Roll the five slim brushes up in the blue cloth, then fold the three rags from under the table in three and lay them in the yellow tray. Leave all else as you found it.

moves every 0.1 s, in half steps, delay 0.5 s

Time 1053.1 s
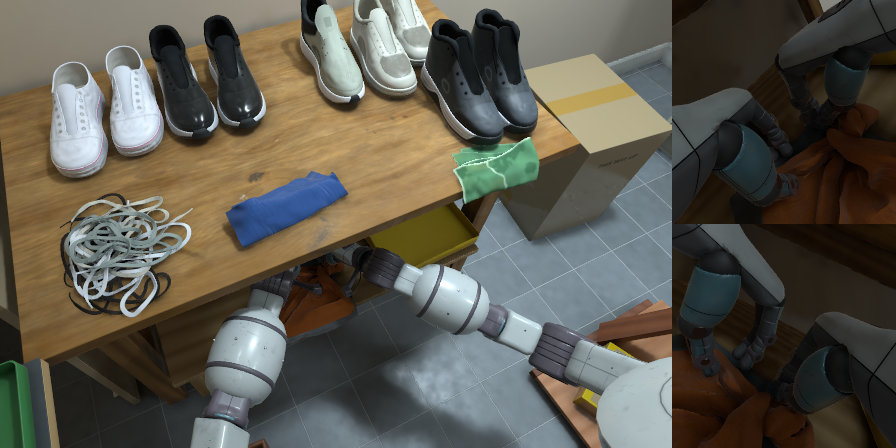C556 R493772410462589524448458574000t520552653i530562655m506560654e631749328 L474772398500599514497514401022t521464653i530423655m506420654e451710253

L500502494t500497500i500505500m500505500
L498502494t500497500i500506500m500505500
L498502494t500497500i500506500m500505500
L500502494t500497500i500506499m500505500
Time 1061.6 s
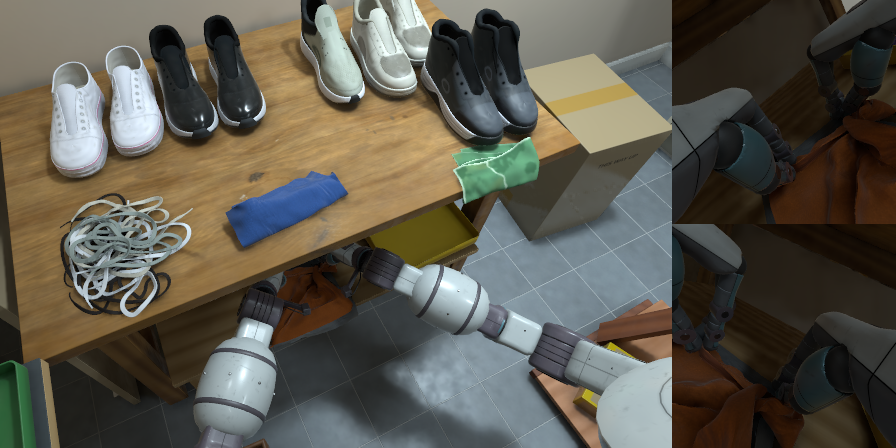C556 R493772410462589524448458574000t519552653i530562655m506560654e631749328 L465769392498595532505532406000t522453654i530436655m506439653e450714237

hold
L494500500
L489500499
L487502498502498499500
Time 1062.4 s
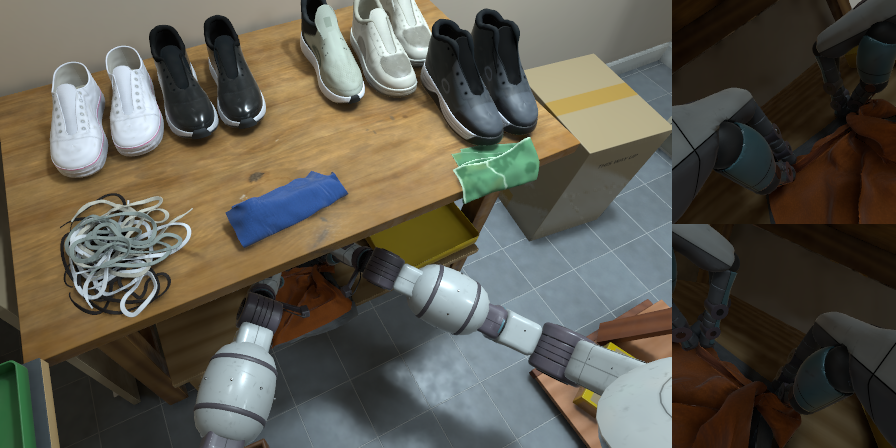C556 R493772410462589524448458574000t519552653i530562655m506560654e631749328 L463769392497594534508535406000t522453654i530436655m506439653e450716235

L487500498502498501500
L487502498
L489504497e496496495
L488502495500498500500e494494495
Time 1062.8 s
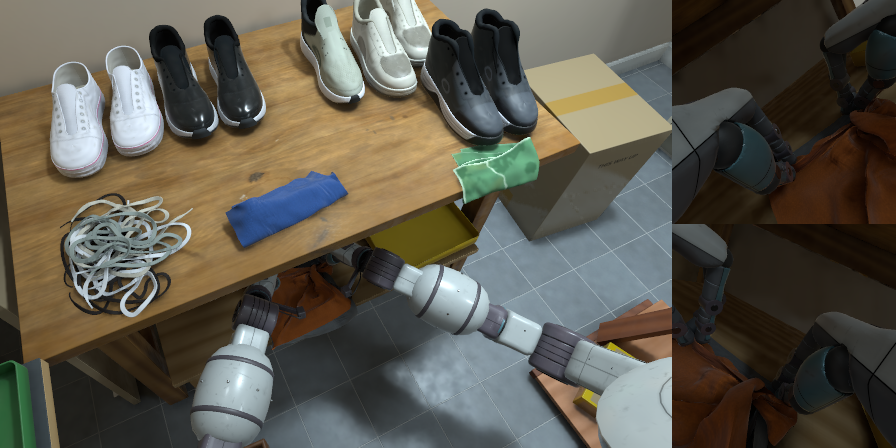C556 R493772410462589524448458574000t519552653i530562655m506560654e631749328 L460769391497593536509536407000t522453654i530436655m506439653e450715234

L488502495e496496495
L491502498502498499500e499500496
Le499500498
hold
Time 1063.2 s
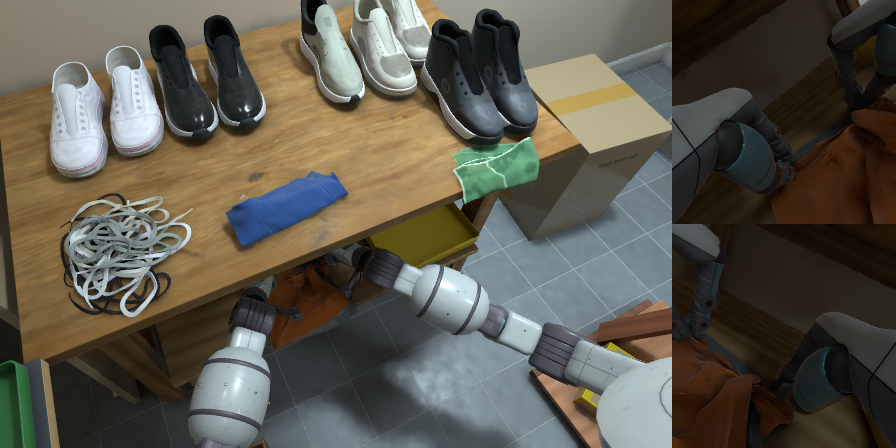C556 R493772410462589524448458574000t519552653i530562655m506560654e631749328 L458769390496593537509537408000t522453654i530436655m506439653e450716233

L500500500
hold
hold
hold
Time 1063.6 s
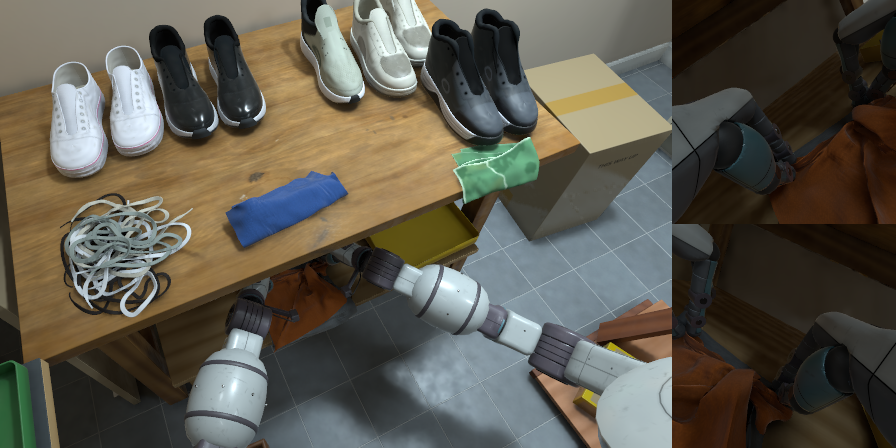C556 R493772410462589524448458574000t519552653i530563655m506560654e631749328 L456769390496593537511538408000t522453654i530436655m506439653e449715232

hold
hold
hold
L496500499
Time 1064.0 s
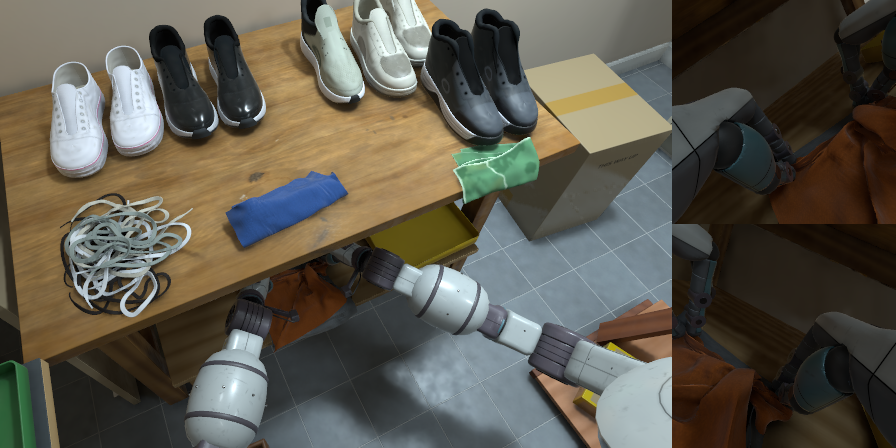C556 R493772410462589524448458574000t519552653i530563655m506560654e631749328 L456769390496593538511538408000t522453654i530436655m506439653e449715232

L491500498
L489500499
L489502499
L489500499
L489500497
L489500499
L491500498
hold
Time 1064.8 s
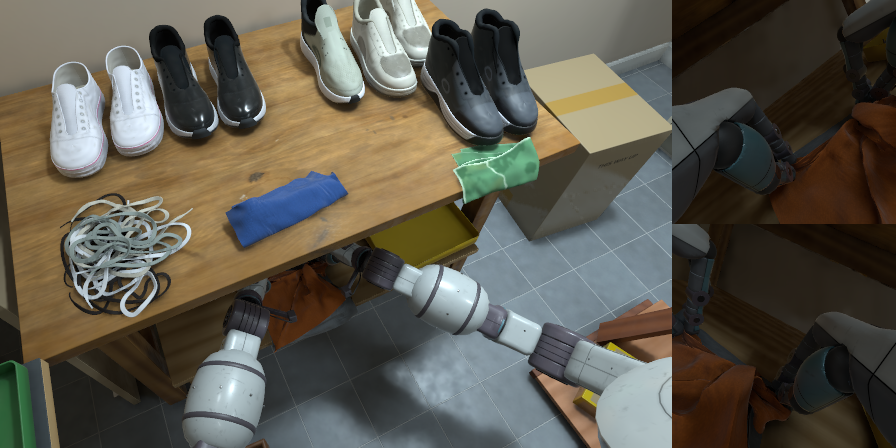C556 R493772410462589524448458574000t520552653i530563655m506560654e631749328 L454769390496593538511538408000t522453654i530436655m506439653e448714232

L498500499
hold
hold
hold
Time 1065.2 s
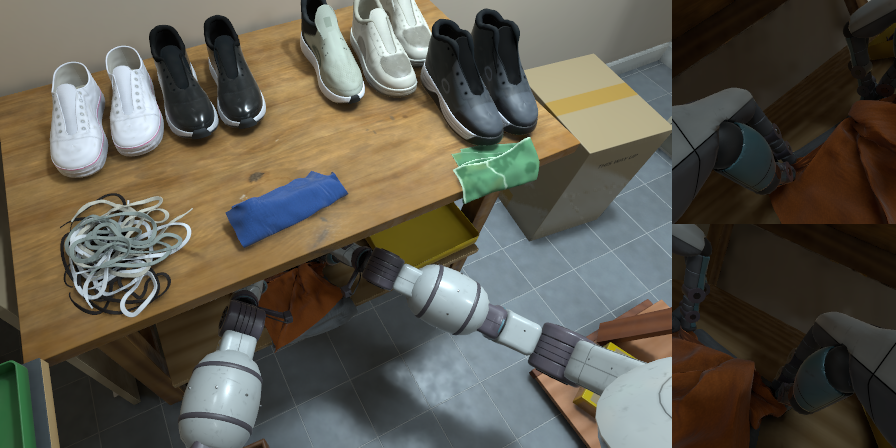C556 R493772410462589524448458574000t520552653i530563655m506560654e631749328 L452769389496593538511538408000t522453654i530436655m506439653e448713232

L496502499
L491502498
L489502497
L491500497500498500500
L491502497
L491502498
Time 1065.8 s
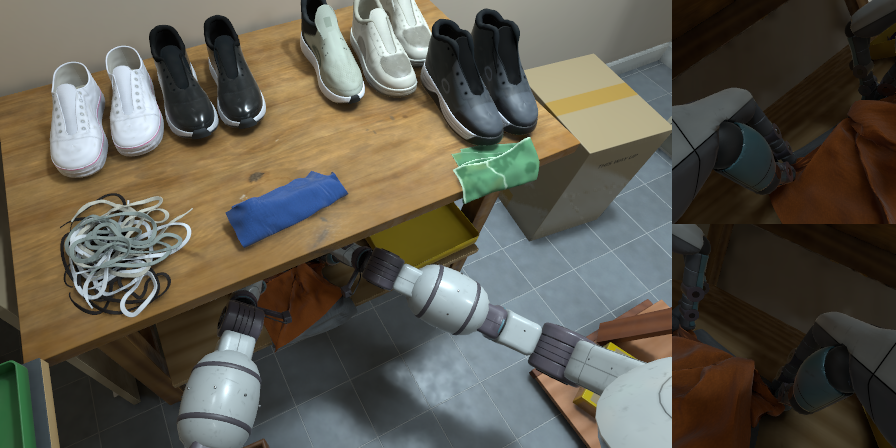C556 R493772410462589524448458574000t520553653i530563655m506560654e631749328 L452769389496593538511538408000t522453654i530436655m506439653e448713231

L489500499
L491500498498498501500
hold
L498502501
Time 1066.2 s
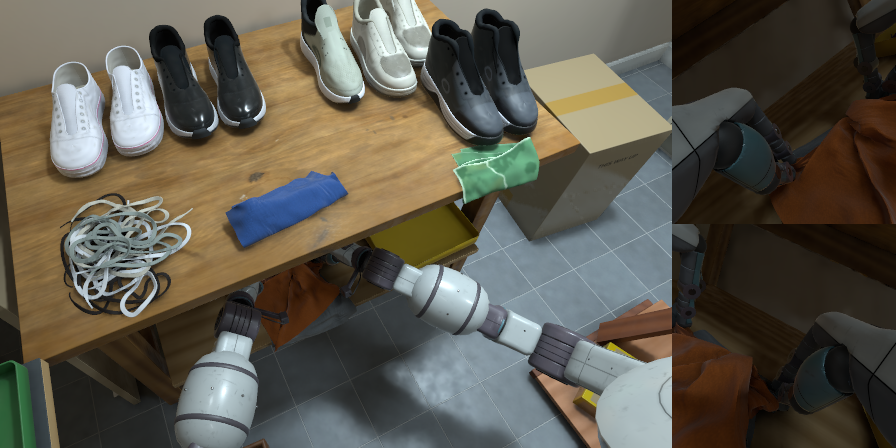C556 R493772410462589524448458574000t520552653i530563655m506560654e631749328 L450769388495593538512538408000t522453654i530436655m506439653e447712231

hold
hold
hold
hold
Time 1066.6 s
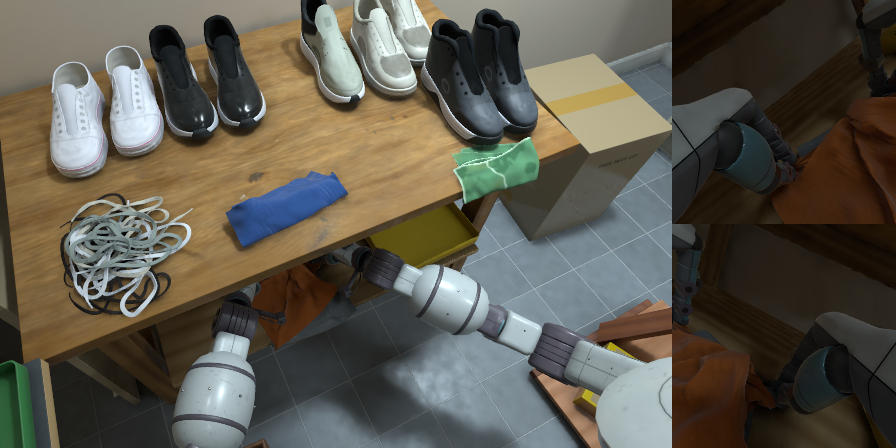C556 R493772410462589524448458574000t520553653i530563655m506560654e631749328 L448769388495593537512537408000t522453654i530436655m506439653e447712231

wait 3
L496502499
L493502498502500499500
L491500497
L491500497
L491500498501498502500
L491502498
L491502498
L489500497502500499500
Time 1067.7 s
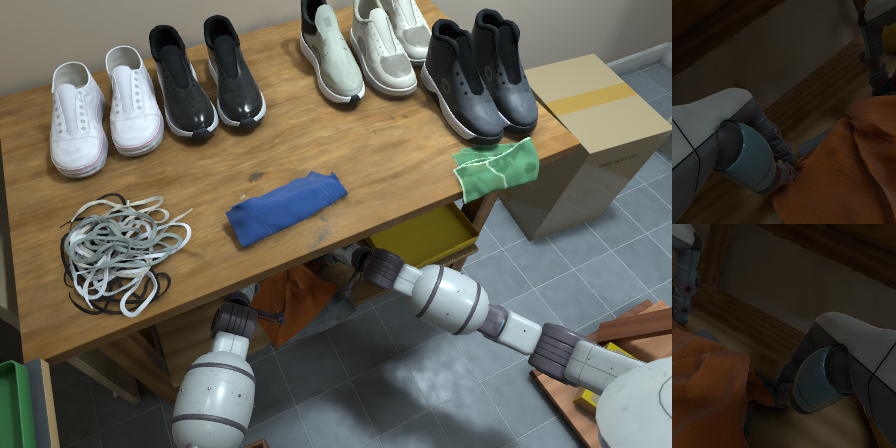C556 R493772410462589524448458574000t520553653i530563655m506560654e631749328 L447769388495593538512538408000t522453654i530436655m506439653e447712230

L491500497
L491500497500498500500
hold
hold
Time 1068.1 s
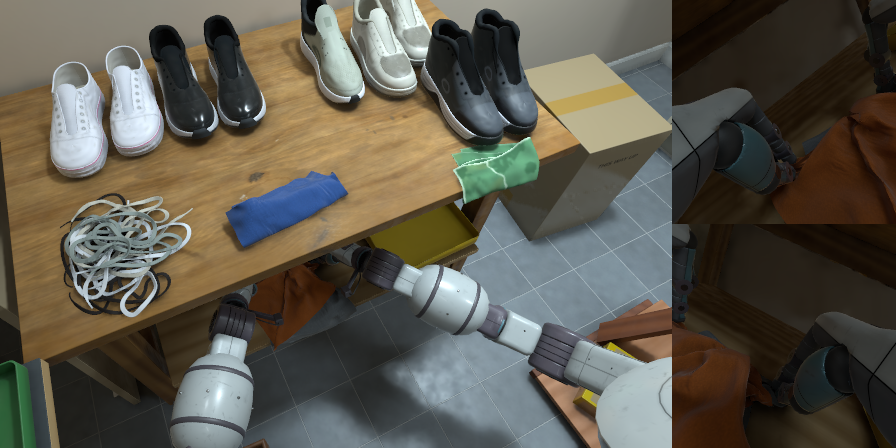C556 R493772410462589524448458574000t520553653i530563655m506560654e631749328 L446769387494592538513538409000t522453654i530436655m506439653e447712230

hold
hold
hold
L502498499504500501500
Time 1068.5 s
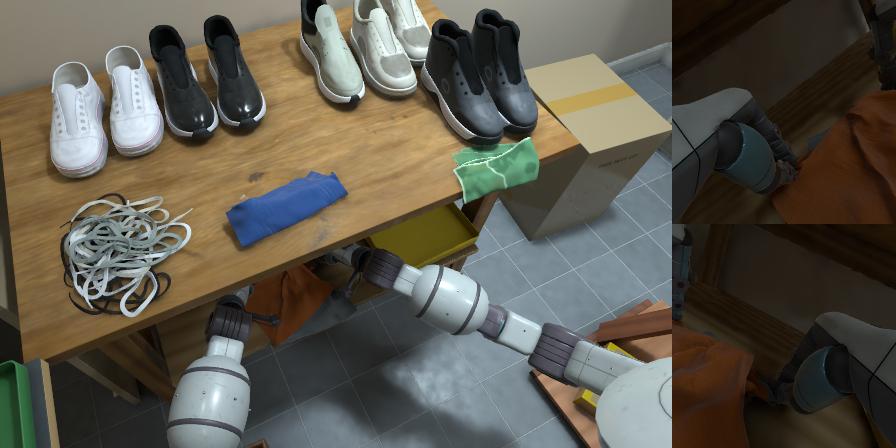C556 R493772410462589524448458574000t520553653i530563655m506560654e631749328 L444769387494592539514539409000t522453654i531436655m506439653e447711229

L506492500509500502500
L509486502514500504500
L512480505518500503500
L514480504520500503500
L514480504520500504500
L512482505520500504500
L512482505520500503500
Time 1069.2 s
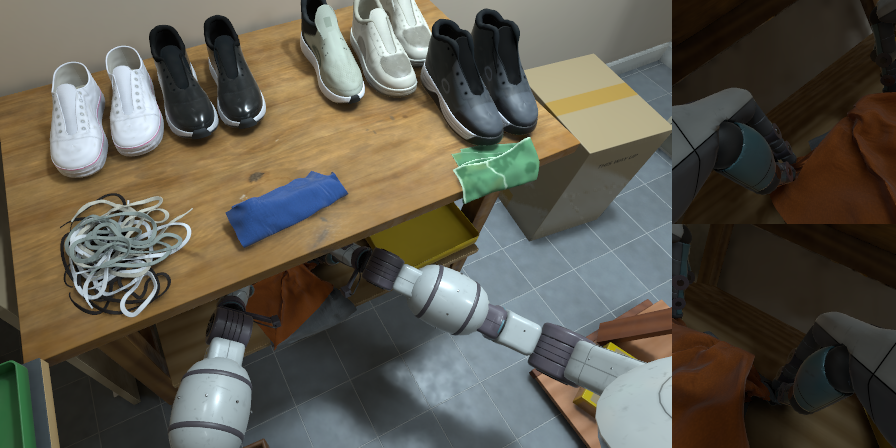C556 R493772410462589524448458574000t520553653i530563655m506560654e631749328 L444767387493590542514543411000t522453654i531436655m506439653e448714227

L510482505520500503500
L512482505520500504500
L509482503520500504500
L510482505520500503500
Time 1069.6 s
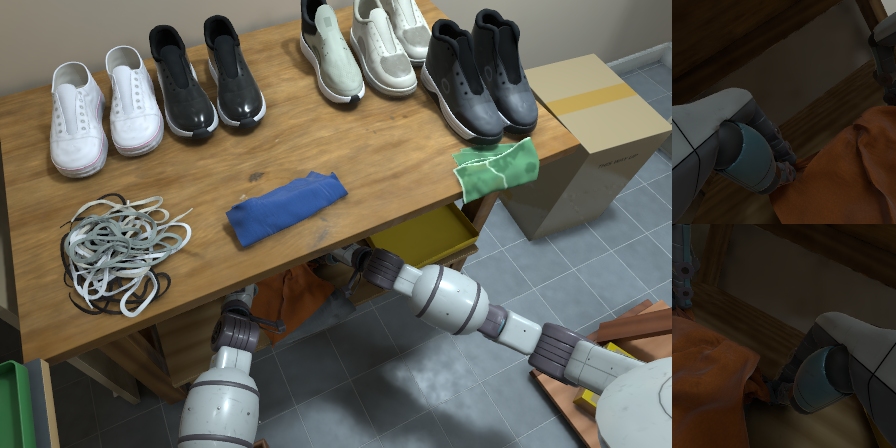C556 R493772410462589524448458574000t520553653i530563655m506560654e631749328 L447762388491583554512555418000t522453654i530436655m506439653e454723223

L510484505520500503500
L510484505520500504500
L510484505520500504500
L511484507520500503500
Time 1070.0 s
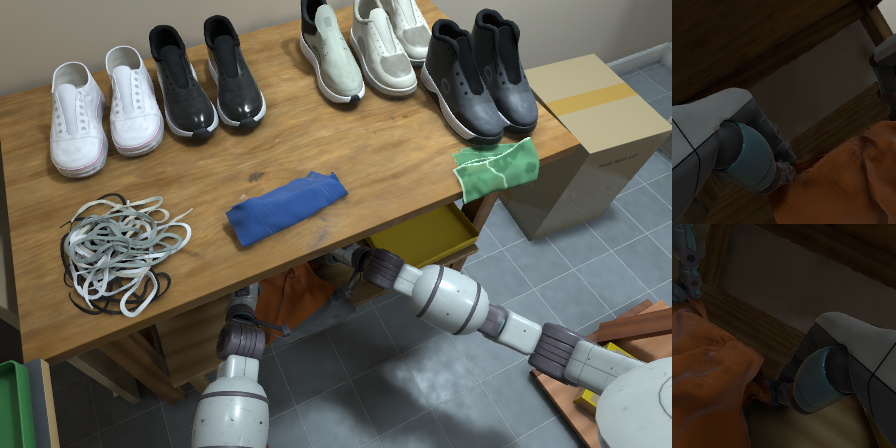C556 R493772410462589524448458574000t520553653i530563655m506560654e631749328 L449757390490575566511567426000t522453654i530436655m506439653e462732220

L508488506515500502500
L506492505511500503500
hold
hold
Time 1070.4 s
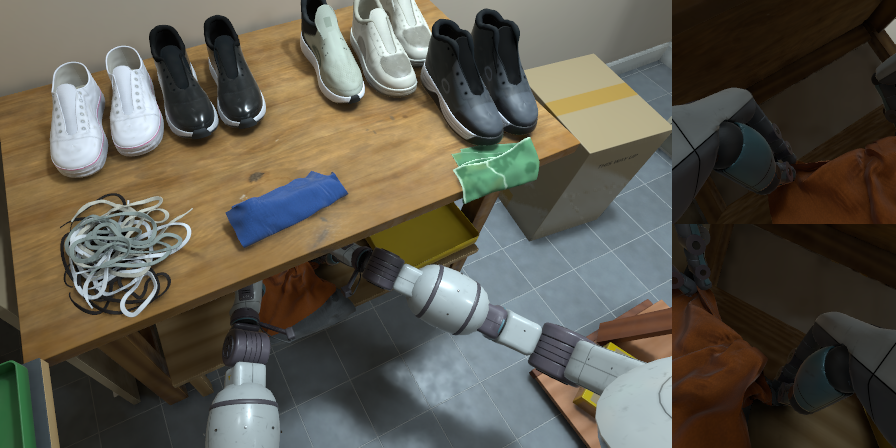C556 R493772410462589524448458574000t520553653i530563655m506560654e631749328 L451753391489566575509575435000t522453654i530436655m506439653e468738220

L500500500
hold
hold
hold
